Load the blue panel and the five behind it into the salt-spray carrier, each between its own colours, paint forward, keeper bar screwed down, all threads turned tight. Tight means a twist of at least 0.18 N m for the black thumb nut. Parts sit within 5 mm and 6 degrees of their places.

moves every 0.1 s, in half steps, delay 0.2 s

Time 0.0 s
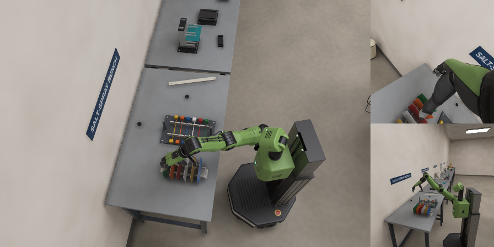C563 R461870381500600500401500484096t515488623i521606624m504606625r487607622e527872416

hold
R500498500
R500494500e500494500
R500486500e500486500
R500478500e500478500
R500472500e500472500
R500466500e500466500
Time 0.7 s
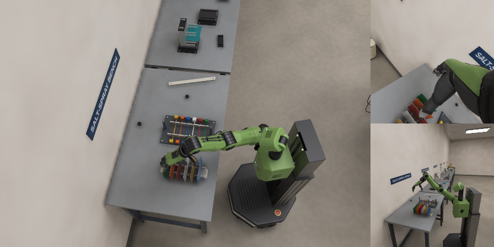C563 R460868381500600500401500484096t515488623i521606624m504606625r487607622e527870416

R500460498e500460500
R500454498e502454500
R500448498e504448501
R500442500e508444501
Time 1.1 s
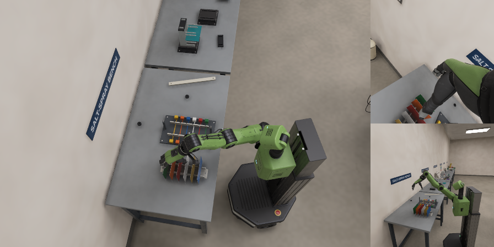C563 R461860381500600500401500484096t515488623i521606624m504606625r487607622e527862416

R500442500e508446501
R500446500e504450501
R498450498e502452500
R496452499e500454500
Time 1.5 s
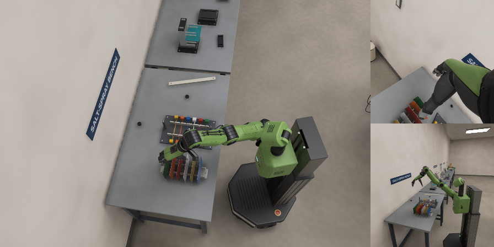C563 R461849381499600500401499484096t515488623i521606624m504606625r487607622e528850416

R498452498e500454500
R498450498e502452500
R498448498e502452500
R500450498e502452500
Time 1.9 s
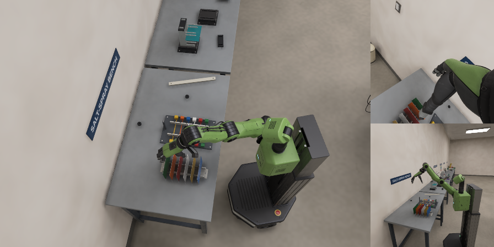C563 R461839381499600500401499484096t515488623i521606624m504606625r487607622e528840416

R500450498e500454500
R498452498e500454500
R498452498e500454500
R498450500e500452500
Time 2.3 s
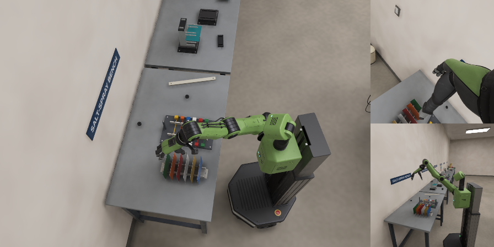C563 R461829381499600500401499484096t515488623i521606624m504606625r487607622e528831416

R498448500e502452500
R498448498e502452500
R498452498e500454500
R498452498e500454500
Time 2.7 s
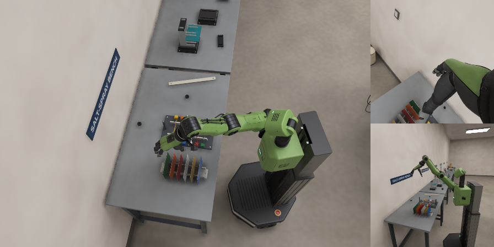C563 R461819381499600500401499484096t515488623i521606624m504606625r487607622e528820416

R498450498e500452500
R500450498e502452500
R500450498e502452500
R500450498e500454500
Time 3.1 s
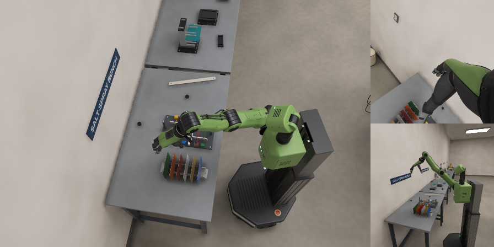C563 R461809381499600500401499484096t515488623i521606624m504606625r487607622e528811416

R498448500e502452502
R498450500e502452500
R498448500e502452500
R498452498e500454500
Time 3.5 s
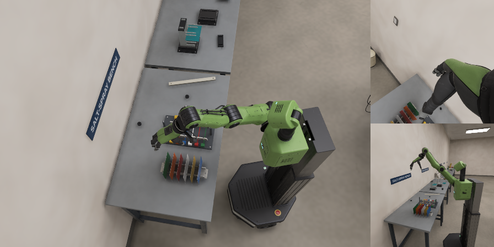C563 R461799381499600500401499484096t515488623i521606624m504606625r487607622e528800416

R498450498e502454500
R498452498e500454500
R500450498e502454500
R500450498e502452500
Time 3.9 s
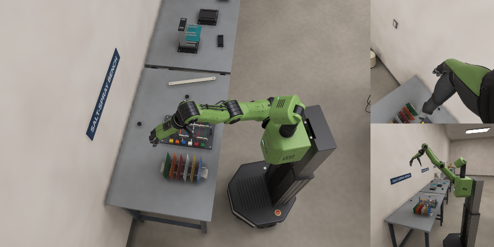C563 R461789381499600500401499484096t515488623i521606624m504606625r487607622e528790416

R500450498e502452500
R498452498e500454500
R498456498e498458500
R498460500e494462499
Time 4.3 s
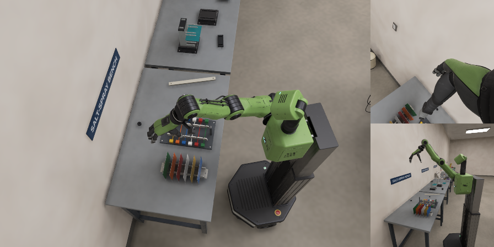C563 R461779381499600500401499484096t515488623i521606624m504606625r487607622e528781416

R498468500e494468499
R500476500e498476500
R502484500e500486500
R502490500e500492500
